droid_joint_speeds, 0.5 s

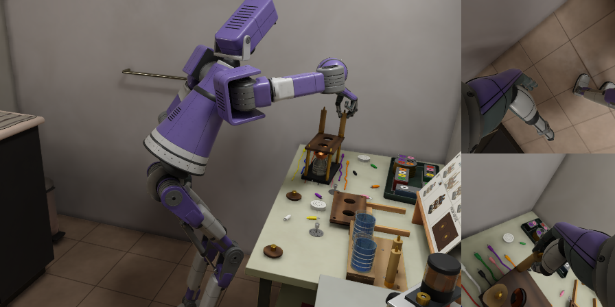R joints 129 16 -99 80 64 -84 89, 633 -39 1012, 0 0 -100, 92 -39 0, 17, tips 12 29 124, 24 61 125, 6 59 124, -10 42 56. L joints -4 24 13 63 43 -59 19, 17 365 485, -53 -60 -60, -30 -52 80, 96, tips 15 12 123, 21 -106 124, 4 -106 125, -13 -107 122. Torso joints 407. Base. Camera -553 -1482 1512, 38 85 -37, 92 -39 5

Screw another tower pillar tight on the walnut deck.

[-0.02, -0.41, -0.06, -0.62, 0.19, -0.47, 0.62, 0.98, 0.004, 0.002, 0.000, 0.000, 0.000, 0.000, 0.000, 0.000, 0.000, 0.000, 0.000, 0.000, 0.00, 0.00, 0.00, 0.01, 0.00, 0.00, 0.00, 0.00, 0.000, 0.000, 0.000, 0.000, 0.000, 0.000, 0.000, 0.000, 0.000, 0.000, 0.000, 0.000, -0.001, 0.000, 0.000, 0.000]
